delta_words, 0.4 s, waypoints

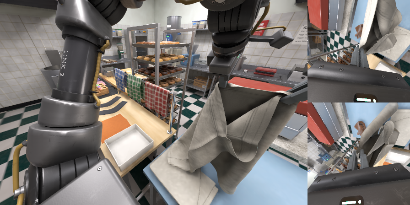R 347 123 229, 16 81 57, -57 55 -61, 10. L 236 124 331, 41 84 36, -57 55 -61, 3. Base. Head 43 32. Camera 1478, 0 52 85, 100 0 0

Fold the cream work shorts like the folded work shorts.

R right 1 tipaway 0 close 4 L right 1 tipaway 0 open 2 B500500498
